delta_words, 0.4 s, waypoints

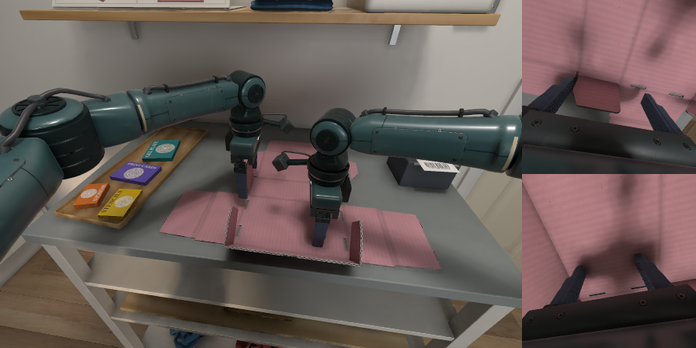R 116 381 351, 1 100 0, 15 0 99, 80. L -31 354 474, 0 100 0, -16 0 -99, 110. Base. Head 8 36. Camera 1216, 0 59 81, 100 0 0

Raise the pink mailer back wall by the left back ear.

R down 14 tipaway 0 open 1 L left 2 up 23 near 19 tipnear 2 B500500500
